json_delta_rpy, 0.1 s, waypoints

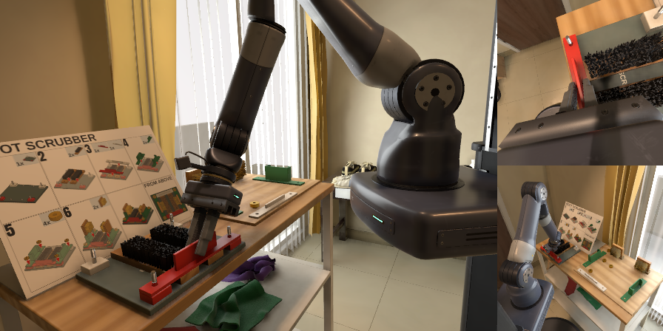R 502 49 55, 34 45 -83, 80 -60 1, 15. Base. Camera 417 587 314, -4 -98 -20, -100 5 -6

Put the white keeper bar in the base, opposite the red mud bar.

{"arm": {"position": {"x": -3.6, "y": -5.2, "z": 9.3}, "rotation": {"roll": 0.5, "pitch": 0.2, "yaw": 0.0}}, "base": {"forward": 0.1, "left": 0.4, "turn_left": 0.0}}
